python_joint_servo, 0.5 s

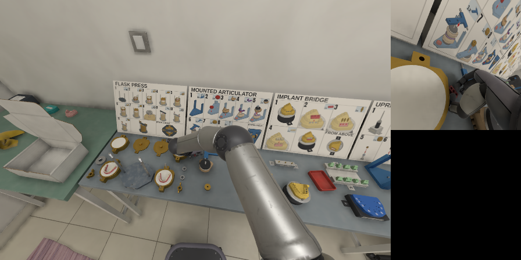R joints 103 -13 34 71 93 66 -46, 545 20 -3, 3 -2 -100, 61 -79 3, 4, tips 14 26 90, 15 48 91, 5 36 62, -8 34 55. Torso joints 752. Base. Head 2 46. Camera 131 2 626, 69 3 -72, 4 -100 0
arm.servo_j([1.806, -0.225, 0.599, 1.241, 1.631, 1.154, -0.794])
arm.gripper.move(0.004)
arm.move_thumb(0.014, 0.026, 0.090)
arm.move_index(0.015, 0.048, 0.091)
arm.move_middle(0.005, 0.036, 0.062)
arm.move_ring(-0.008, 0.034, 0.055)
torso.move(0.752)
base.move(0.000, 0.000, 0.000)
head.move(0.038, 0.807)

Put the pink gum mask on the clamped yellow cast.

arm.servo_j([1.834, -0.215, 0.611, 1.263, 1.640, 1.162, -0.802])
arm.gripper.move(0.003)
arm.move_thumb(0.015, 0.027, 0.090)
arm.move_index(0.015, 0.047, 0.091)
arm.move_middle(0.005, 0.037, 0.059)
arm.move_ring(-0.008, 0.034, 0.053)
